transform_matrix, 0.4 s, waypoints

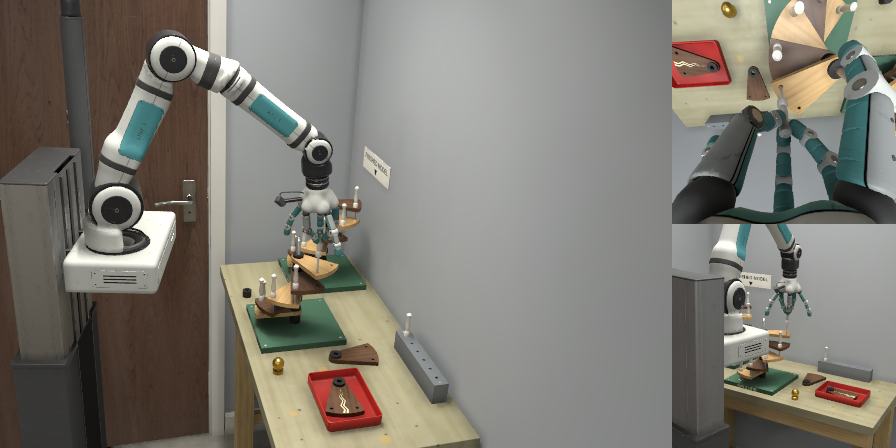R 546 137 311, 9 8 -99, 70 70 13, 7, tips 0 -10 146, 89 -29 145, 7 10 146, -7 9 146, -89 -29 145. Base. Camera 409 -1472 1017, 10 92 -38, 99 -8 7
matrix: -0.709 0.699 0.093 0.546 0.705 0.704 0.084 0.137 -0.006 0.125 -0.992 0.311; gripper: 0.007; thumb: 0.000 -0.010 0.146; index: 0.089 -0.029 0.145; middle: 0.007 0.010 0.146; ring: -0.007 0.009 0.146; little: -0.089 -0.029 0.145
base: 0.000 0.000 0.000

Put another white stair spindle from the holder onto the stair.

matrix: -0.709 0.699 0.093 0.546 0.705 0.704 0.084 0.138 -0.007 0.125 -0.992 0.301; gripper: 0.012; thumb: 0.000 0.016 0.127; index: 0.090 -0.029 0.145; middle: -0.007 -0.010 0.128; ring: 0.008 -0.010 0.129; little: -0.089 -0.029 0.146
